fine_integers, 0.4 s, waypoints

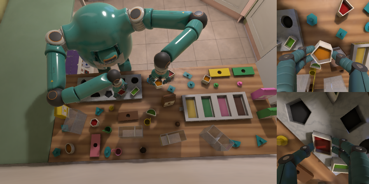R 346 13 899, 0 0 -100, -65 76 1, 36, tips 0 -27 145, 12 26 147, -12 26 146. L 408 244 1021, 0 1 -100, 38 92 1, 38, tips 0 27 145, 12 -26 146, -12 -28 147. Base. Camera 740 67 1841, -36 5 -93, 29 95 -6
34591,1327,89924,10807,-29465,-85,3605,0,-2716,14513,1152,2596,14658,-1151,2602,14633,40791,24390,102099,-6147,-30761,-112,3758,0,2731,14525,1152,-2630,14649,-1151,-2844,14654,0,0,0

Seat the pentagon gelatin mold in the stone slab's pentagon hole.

34593,1321,90355,10801,-29470,-64,4995,0,-3720,14524,1151,3588,14666,-1152,3589,14643,40792,24391,102144,-6149,-30764,-112,2292,0,1159,14040,1151,-1510,14366,-1151,-1623,14369,2,28,1
